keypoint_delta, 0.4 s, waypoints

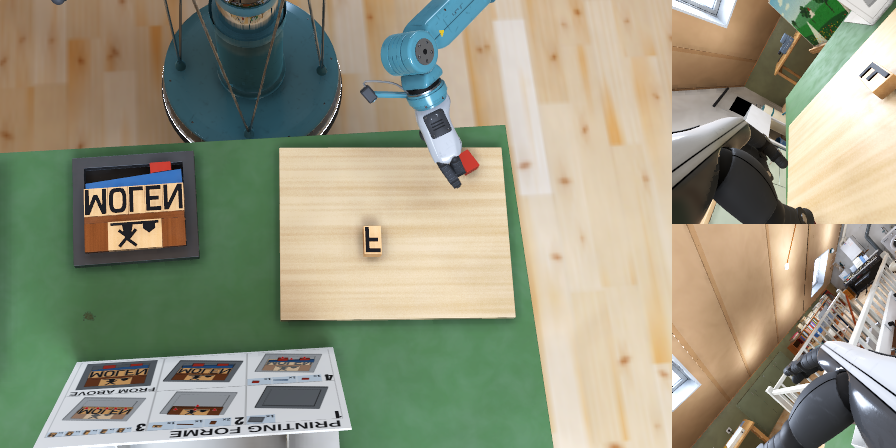R -329 962 545, 43 -1 -90, -90 -1 -43, 96, tips 15 -12 123, 21 106 124, 4 106 125. L 276 1407 531, 33 94 -12, -33 23 91, 34, tips 15 -13 124, 15 -80 125, 6 -43 74. Base. Camera 1492, 6 96 29, 100 -6 0

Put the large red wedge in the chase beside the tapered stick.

R500500500t500500500 L539528493495482578519506576t500499501i500500500m500500500 B500500500
